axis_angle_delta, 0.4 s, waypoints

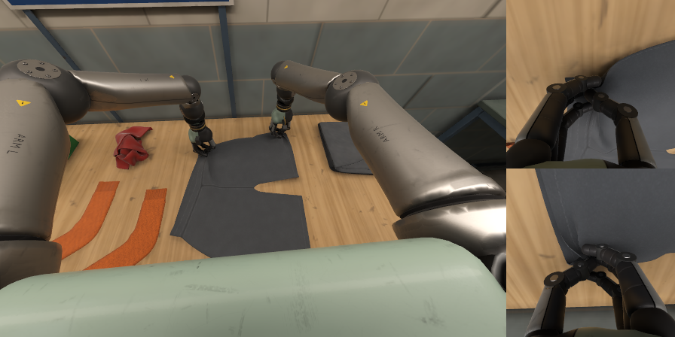R 704 -183 21, 0 0 -100, 0 100 0, 0, tips 0 1 139, 23 -3 141, 0 16 147, -23 -5 140. L 623 163 21, 1 2 -100, -10 -100 -2, 0, tips 0 0 140, 23 5 140, 0 -16 148, -23 2 142. Base. Head -5 57. Camera 125 -6 620, 54 -5 -84, -9 -100 0

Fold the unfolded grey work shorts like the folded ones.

right position: -1.0 0.0 3.9; rotation: -0.99 0.09 -0.05 0.1; thumb: 0.0 1.7 -1.2; index: 0.0 -0.3 -0.1; middle: 0.0 -2.4 -0.9; ring: 0.0 -0.1 -0.1
left position: -0.6 0.0 2.2; rotation: -0.99 0.11 0.06 0.3; thumb: 0.0 -1.7 -1.1; index: 0.0 0.2 0.0; middle: 0.0 2.6 -1.0; ring: 0.0 0.5 -0.3
base: 0.0 0.0 0.0
head: 0.1 0.0
